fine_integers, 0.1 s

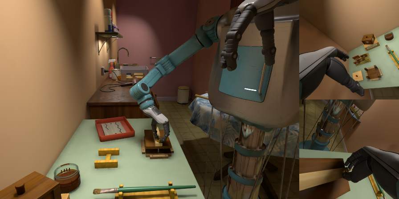R 363 -184 888, -1 0 -100, -37 93 0, 20, tips 14 29 124, 23 64 125, 6 64 125. L 445 246 1254, 0 0 -100, -100 0 0, 96, tips 15 12 123, 21 -106 124, 4 -106 125. Base. Camera 766 469 1279, -46 -85 -28, -88 47 1
36258,-18434,88812,5927,-30803,-29,2005,1408,2872,12417,2335,6362,12493,622,6391,12533,44459,24645,125373,22196,-22201,-23,9600,1522,1200,12309,2116,-10567,12423,410,-10621,12529,0,0,0

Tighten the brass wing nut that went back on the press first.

36137,-18244,88812,2403,-31278,-38,1918,1501,2926,12493,2333,6369,12492,621,6411,12541,44435,24667,125343,22199,-22201,-26,9600,1522,1200,12309,2116,-10567,12423,410,-10621,12529,3,-3,0
